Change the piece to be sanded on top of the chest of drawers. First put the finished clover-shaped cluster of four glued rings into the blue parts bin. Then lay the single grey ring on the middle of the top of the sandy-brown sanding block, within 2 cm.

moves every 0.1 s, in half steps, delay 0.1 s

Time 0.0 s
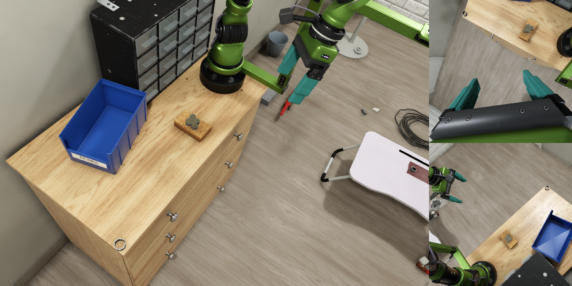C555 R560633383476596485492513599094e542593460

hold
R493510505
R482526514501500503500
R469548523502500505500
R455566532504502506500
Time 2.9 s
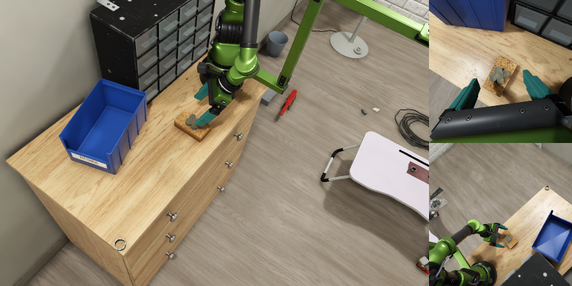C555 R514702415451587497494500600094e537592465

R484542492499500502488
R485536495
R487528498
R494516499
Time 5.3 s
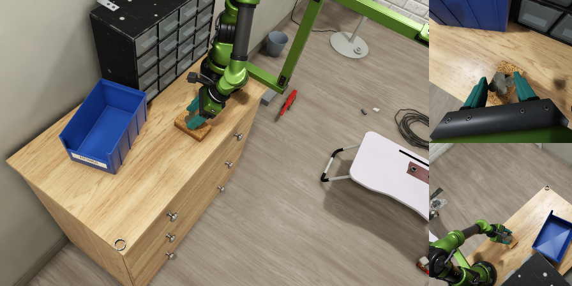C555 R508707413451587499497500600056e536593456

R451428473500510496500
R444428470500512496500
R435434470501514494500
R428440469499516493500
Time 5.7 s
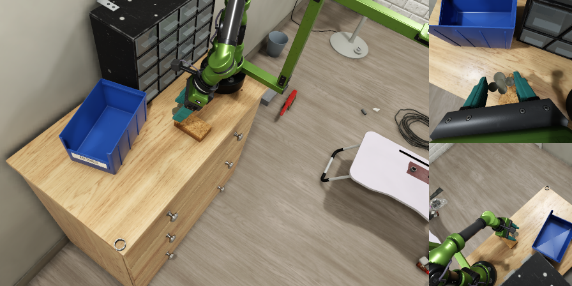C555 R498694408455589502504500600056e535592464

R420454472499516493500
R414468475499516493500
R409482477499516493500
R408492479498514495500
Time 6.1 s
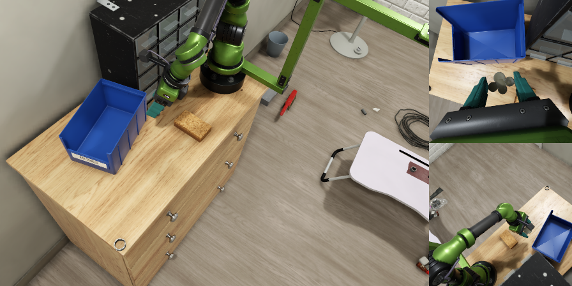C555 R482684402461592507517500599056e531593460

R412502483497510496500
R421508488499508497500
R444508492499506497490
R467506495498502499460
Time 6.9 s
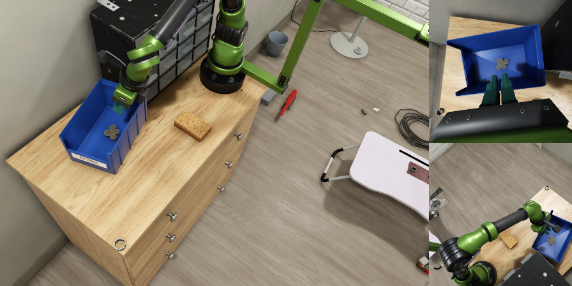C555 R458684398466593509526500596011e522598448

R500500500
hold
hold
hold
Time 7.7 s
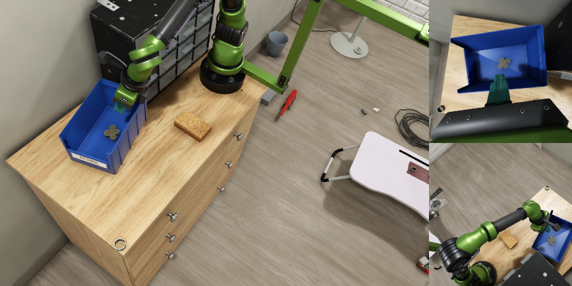C555 R459684396464593508523501597000e522597448

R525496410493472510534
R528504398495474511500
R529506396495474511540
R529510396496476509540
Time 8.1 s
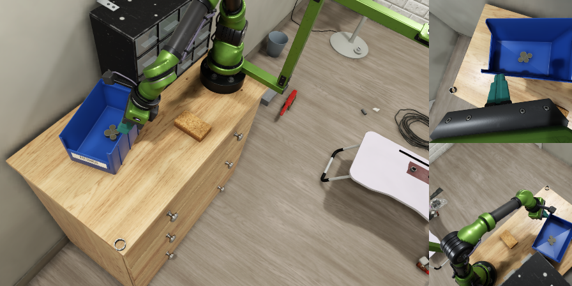C555 R464683376457590494501507600000e523599443

R527510395495476511540
R525512394494476513540
R525516396495472515540
R522522397497470516528
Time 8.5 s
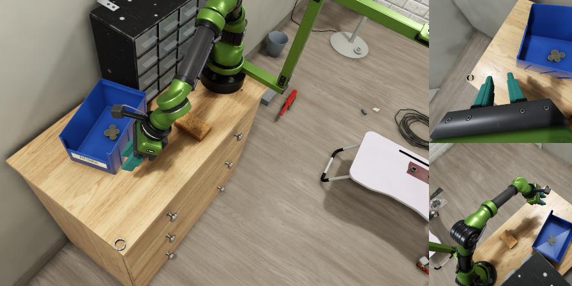C555 R469685356452586485485509598031e523606432

R517524402496468518500
R512530412495468520500
R505534422494470521500
R498542432496470522500
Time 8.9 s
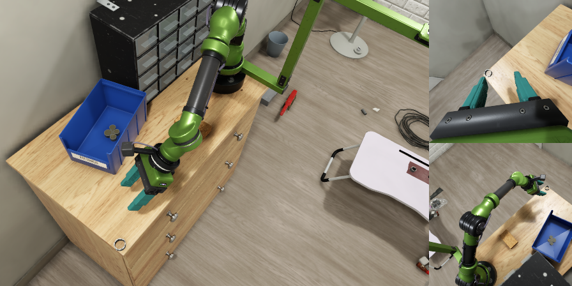C555 R473692333446578469459507591059e525615421

R492550440497472521500
R484560447497478519500
R483564454497482514500
R486550466499488511500
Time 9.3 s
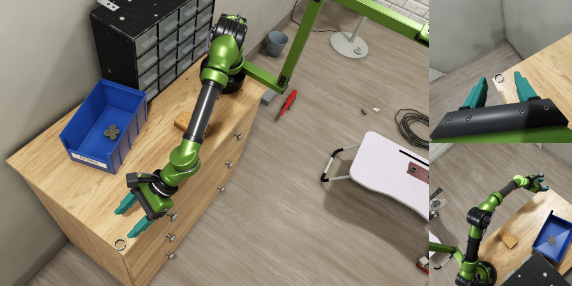C555 R471703320442569458443502582059e526626412

R488532479499494506500
R494514490
hold
hold
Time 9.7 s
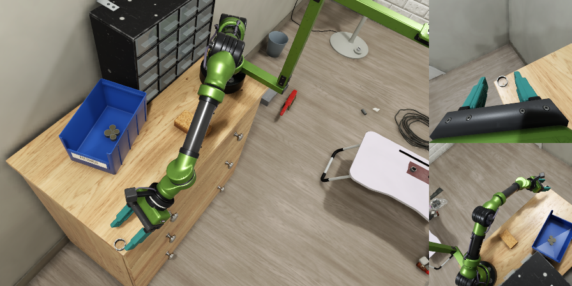C555 R470709316441567455439500579059e525634407

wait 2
R496516496500500500497
R489532490500500500495
R486540488
R486536488
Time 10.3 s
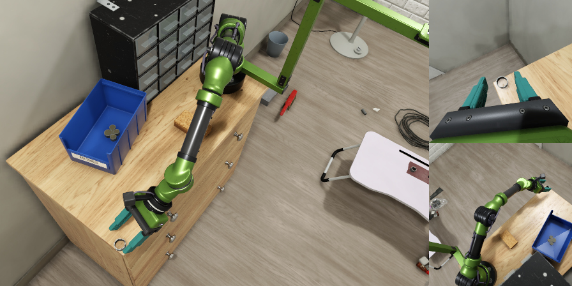C555 R468713315441567455439500579058e525636406

R487532491
R490526493500500500497
R494514495
hold
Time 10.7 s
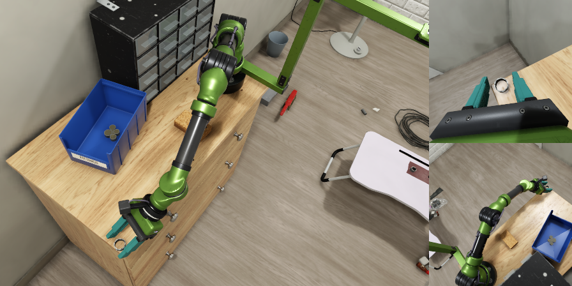C555 R466720313441567455439500579051e522643404

hold
R500500500500500500460
R500500500500500500460
R500500500500500500463
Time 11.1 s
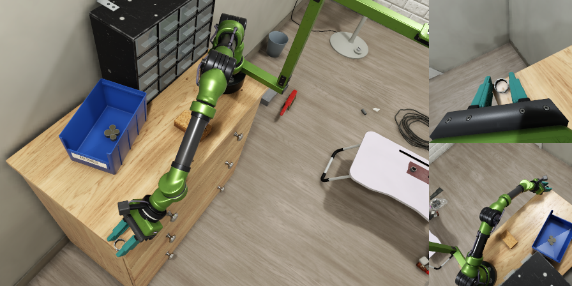C555 R465720313441567455439500579030e522644403

hold
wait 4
R510484512500504500500
R521468526500508500500
R532458549500510500500
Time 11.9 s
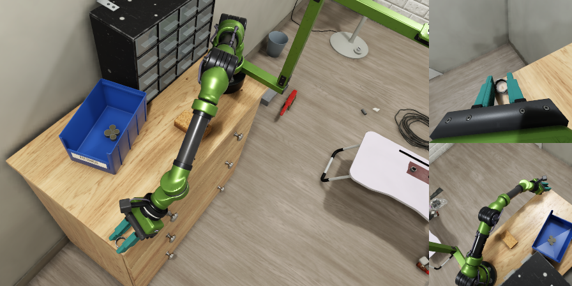C555 R466718314441567456440500580029e523642404

R538460572501514498500
R543464588501516498500
R543470597503516499500
R542476601503516499500
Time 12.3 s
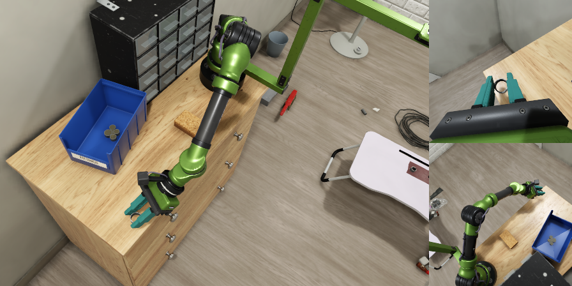C555 R475709331437567462449501586029e534627410

R542482601503518499500e557448546
R541486603501518498500
R541488603501520498500
R540490604503522499500
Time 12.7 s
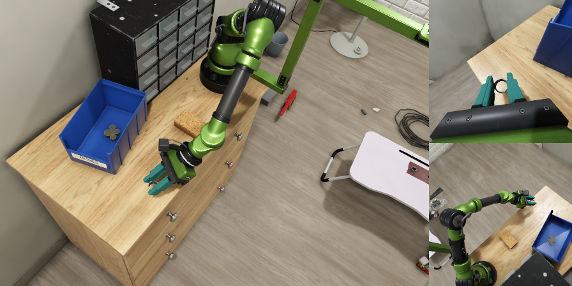C555 R484705352434568470459501591029e546615420

R540494604503522499500e512458553
R540498604501520498500e489456555
R541500603501520498500e479460552
R540500604503518499500e480466550
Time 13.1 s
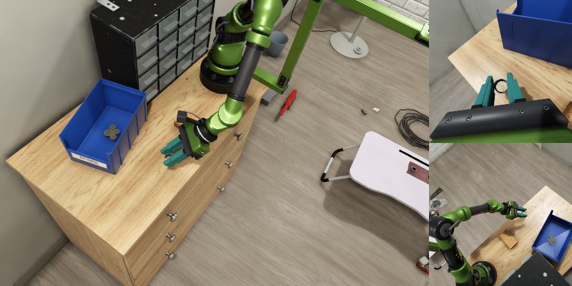C555 R493704374431569480473501596029e549606432

R540502604503518499500e485470548
R540506604501516498500e489474546
R541508603501512498500e489478544
R537510596501512498500e489482537
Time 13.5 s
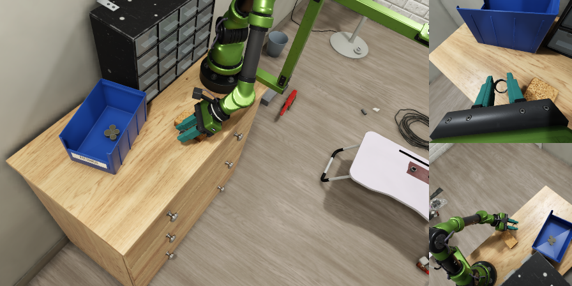C555 R502705397430570488484501599029e546599443

R534512586501514498500e492490525
R522518560503512499500e499498502
R511524532503508499500
R504528515500506500500
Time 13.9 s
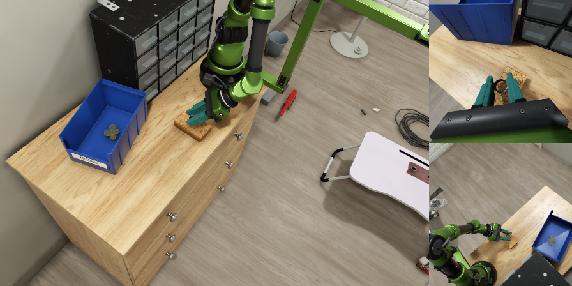C555 R508707411429571494492500600029e544596448

R502524505
R502514501
hold
R500502500
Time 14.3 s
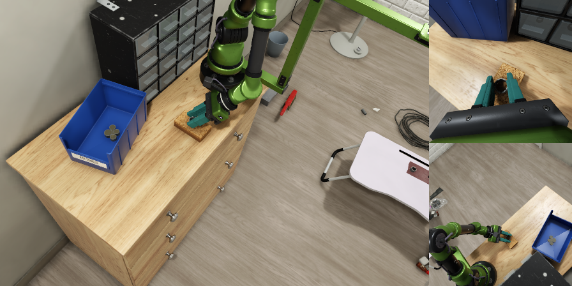C555 R508712413429570496494500600029e546599443

hold
R499500502500500500524
hold
hold
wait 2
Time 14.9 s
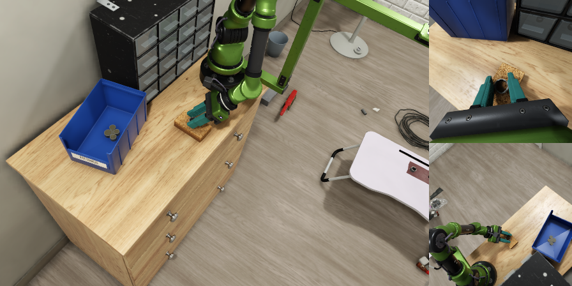C555 R508712413429571496494500600040e546599443

hold
R501496498500500500513
R507482499
R515462501500500500526
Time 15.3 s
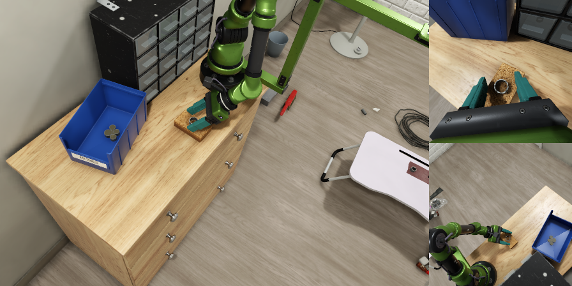C555 R508712413429571496494500600066e546598443

R524438501
R530420502500500500514
R530416502
R528424503
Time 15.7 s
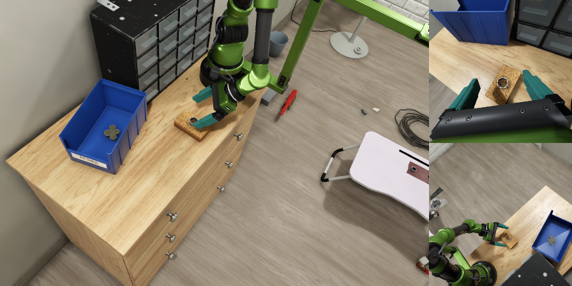C555 R513699413429571495494501600094e543593457

R520444501
R513464500
R507482499
hold
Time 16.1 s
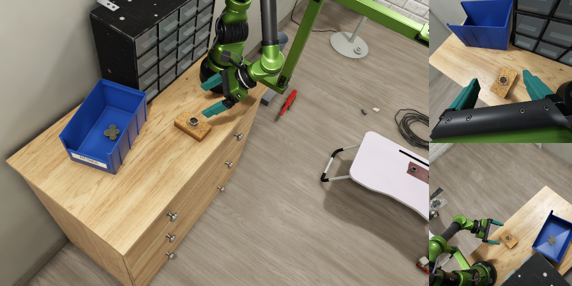C555 R517687414429571495494501600094e539591468

hold
hold
hold
hold
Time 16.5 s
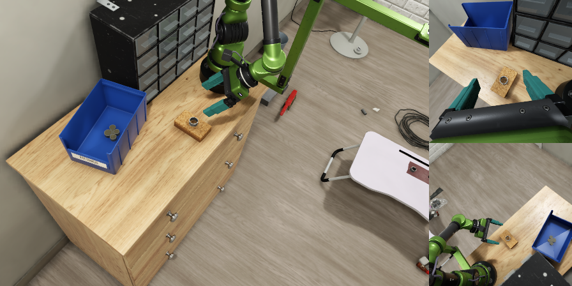C555 R518686414429571496494500600094e539591468

hold
hold
hold
hold
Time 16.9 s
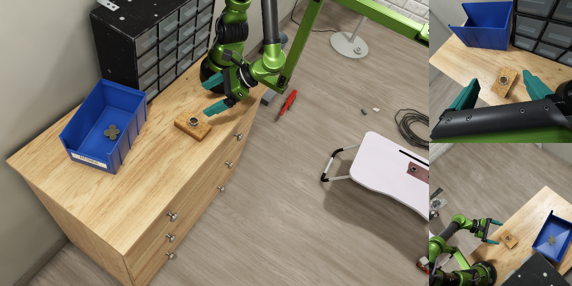C555 R518686414429571496494500600094e539591468

done
